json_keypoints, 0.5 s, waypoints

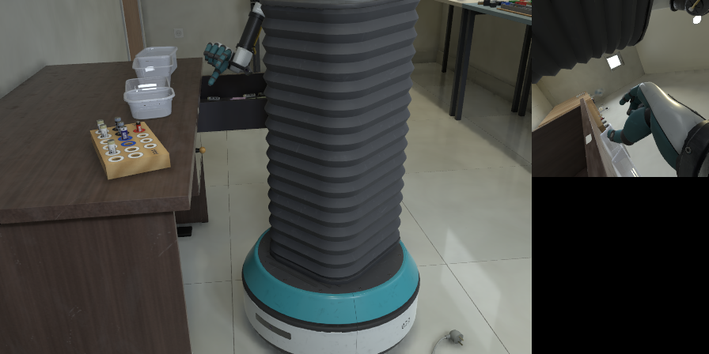R 157 -308 801, 82 40 -40, 9 60 79, 38, tips 15 10 125, 15 83 126, 6 44 74, -10 40 66, -21 39 60. Base. Camera 1106 797 1141, -65 -63 -42, -68 73 -3
{"arm": {"points": [58.2, -356.0, 849.2, 154.2, -324.9, 778.1, 159.6, -290.1, 824.2], "thumb": [14.8, 10.3, 124.6], "index": [14.9, 82.9, 125.7], "middle": [6.1, 43.7, 74.4], "ring": [-9.6, 40.4, 66.1], "little": [-21.2, 39.1, 59.7]}, "base": [0.0, 0.0, 0.000]}

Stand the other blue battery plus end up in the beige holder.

{"arm": {"points": [-20.7, -442.7, 818.1, 38.4, -402.9, 717.2, 77.0, -395.0, 759.6], "thumb": [14.9, 10.3, 124.6], "index": [14.9, 83.1, 125.7], "middle": [6.1, 43.7, 74.2], "ring": [-9.5, 40.5, 65.9], "little": [-21.4, 39.0, 60.0]}, "base": [-0.1, 0.1, 0.000]}
